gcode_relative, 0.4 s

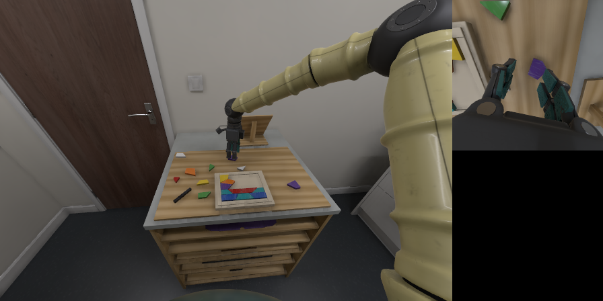R 770 -29 73, -1 0 -100, 96 -28 -1, 54. Base. Camera 138 1 531, 82 1 -58, 1 -100 0

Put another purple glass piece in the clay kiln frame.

G91 G1 X19.9 Y-2.3 Z-9.2 A0.1 B-0.3 C-0.9 S55.6
